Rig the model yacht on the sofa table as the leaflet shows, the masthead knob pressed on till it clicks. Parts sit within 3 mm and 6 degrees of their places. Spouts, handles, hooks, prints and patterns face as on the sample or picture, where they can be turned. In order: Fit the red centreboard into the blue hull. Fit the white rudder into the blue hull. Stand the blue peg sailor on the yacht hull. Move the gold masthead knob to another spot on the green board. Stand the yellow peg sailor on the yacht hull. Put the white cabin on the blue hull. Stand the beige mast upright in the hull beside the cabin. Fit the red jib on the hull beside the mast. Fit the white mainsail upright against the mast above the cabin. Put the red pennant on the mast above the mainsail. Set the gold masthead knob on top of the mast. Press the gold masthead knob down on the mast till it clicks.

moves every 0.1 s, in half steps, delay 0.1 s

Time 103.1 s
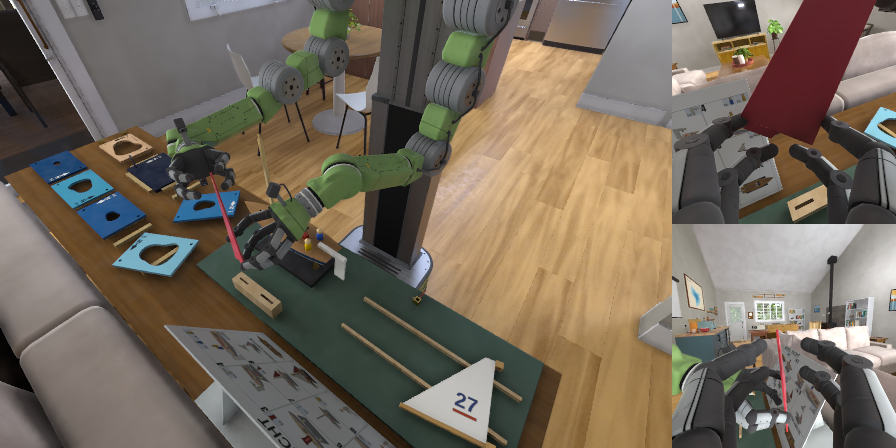C545 R441595369550482415414500449037t518474647i518527647m482526646r482474646e464585472 L455622350423536448449515585079t519547646i518452646m482486643r482514643e562615431

R501542502e492520494
R503520500503500500500e496508495
Re497502497
hold
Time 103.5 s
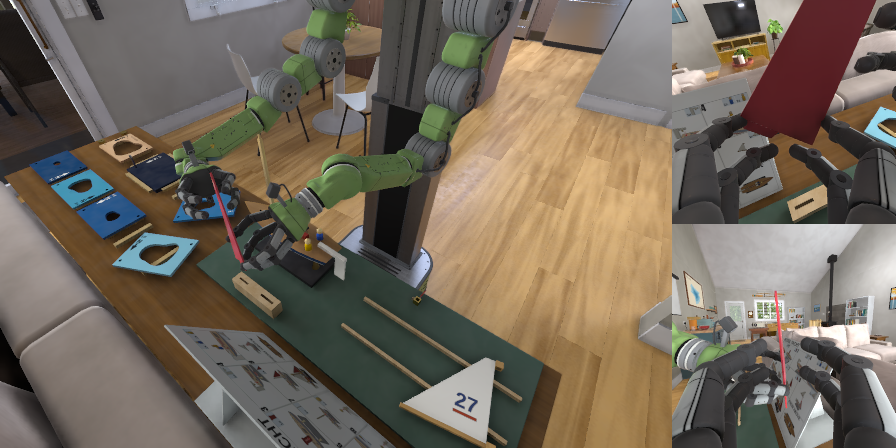C545 R441603369550483415414500449037t518474647i518527647m482526646r482474646e463588471 L455622350423536448449515585079t519547646i518452646m482486643r482514643e562616431

hold
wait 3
R503498500 L503500500
hold
L503498500
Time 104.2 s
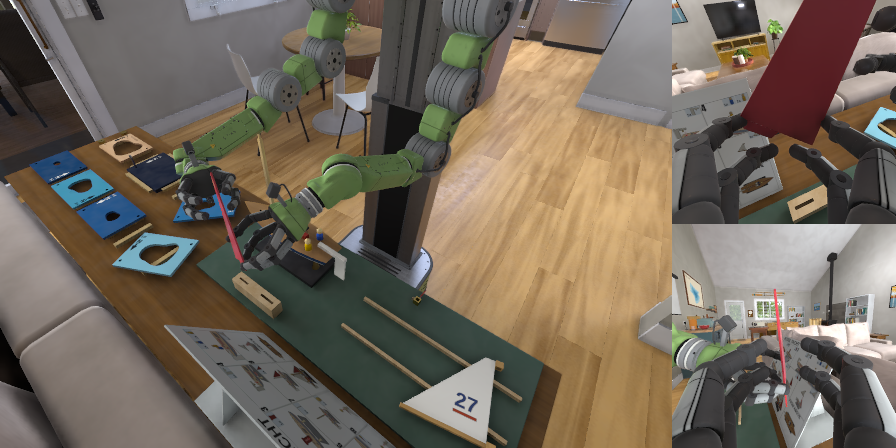C545 R441603369550483415414500449037t518474647i518527647m482526646r482474646e463588471 L456622350423536448449514585079t519547646i518452646m482486643r482514643e562616431

L503498500
hold
R504498499498500501500t500504500i500495500m500497500r500504500
R509498495497500503500t500505500i500494500m500495500r500505500
R515498487495500504500t500505500i500494500
R523494475495500507500t500505500i500494499m500495500r500505500
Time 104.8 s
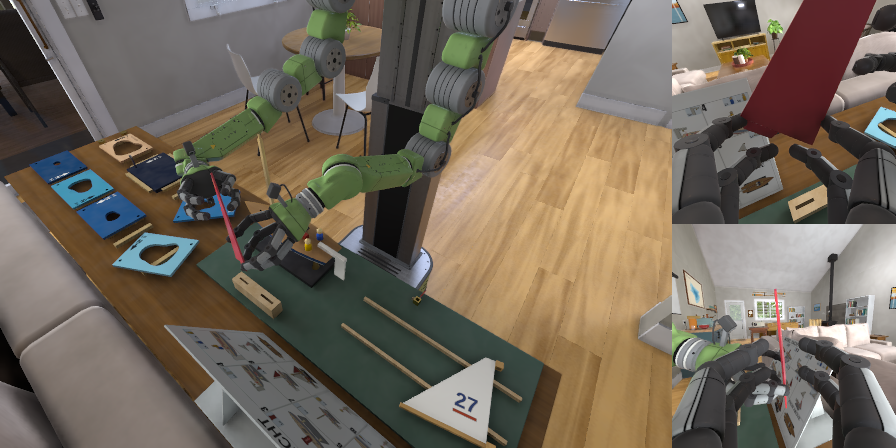C545 R442603368551482416414499449028t518478647i518522647m482523646r482477646e463588470 L456622350423536448449515585079t519547646i518452646m482486643r482514643e562616431

R529492466495500507500t500505500i500494499m500495500r500505500
R528492465t500505500i500494500r500505500
R523492469t500505500i500495500m500495500r500505500
R515492481t500505500i500495500m500495500r500505500
